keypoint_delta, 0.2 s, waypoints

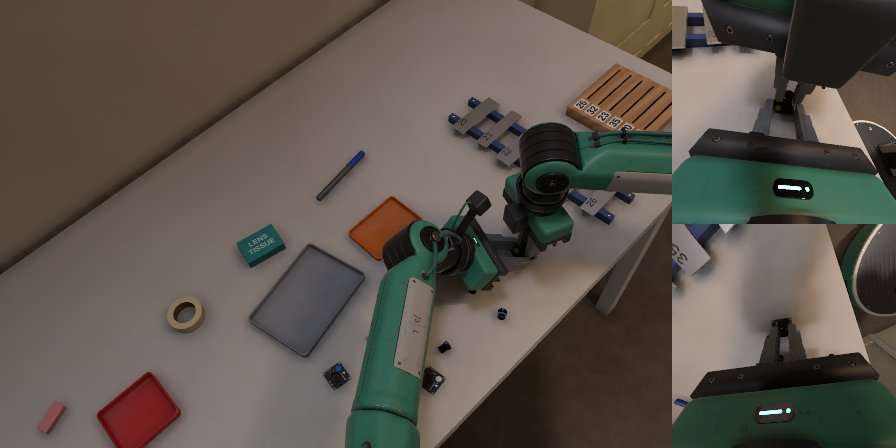R 193 834 499, 0 100 -1, 33 -1 -94, 13. L 173 851 495, 77 58 27, 34 -1 -94, 31. Camera 870, -11 82 56, 99 13 0

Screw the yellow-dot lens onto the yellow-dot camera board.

R500499499477499486523500516 L501500499496502510500501495
